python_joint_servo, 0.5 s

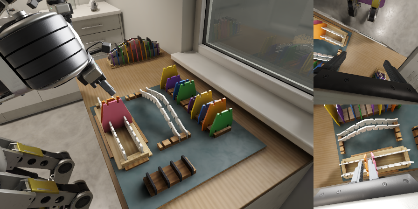R joints 126 50 -120 135 -101 75 96, 392 -194 173, 43 -9 -90, -22 -98 0, 16. L joints 120 32 -93 101 -62 98 -110, 391 104 294, 0 0 -100, 0 100 0, 110. Torso joints 349. Base. Camera 179 -728 528, 48 63 -61, 77 -64 -5
right.servo_j([2.206, 0.881, -2.097, 2.360, -1.769, 1.313, 1.682])
right.gripper.move(0.016)
left.servo_j([2.096, 0.563, -1.618, 1.762, -1.088, 1.713, -1.917])
left.gripper.move(0.110)
torso.move(0.349)
base.move(0.000, 0.000, 0.000)

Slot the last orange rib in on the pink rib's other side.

right.servo_j([2.188, 1.012, -2.167, 2.064, -1.752, 1.222, 1.269])
